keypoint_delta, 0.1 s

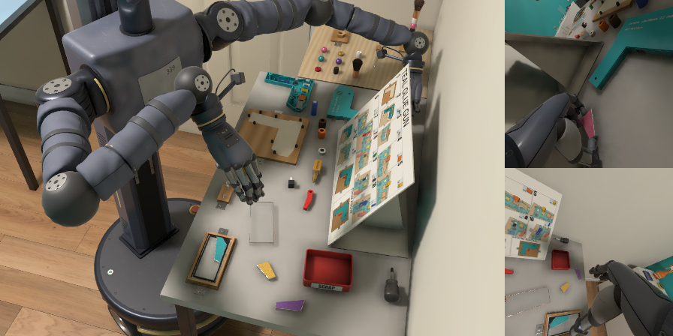R -27 844 776, 0 100 0, 71 0 -71, 96, tips 15 -12 123, 21 106 124, 4 106 125, -13 107 122, -28 104 102. L 464 1098 1257, 25 96 -14, 49 0 87, 29, tips 13 -16 110, 16 -76 110, 6 -44 69, -10 -41 62, -21 -40 56. Base. Camera 1099, 0 72 69, 100 0 0

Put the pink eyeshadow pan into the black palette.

R502500500499500500499501500 L501506499490499486506499514t502495499i500503499m500500496r500500497l500500497 B500500500
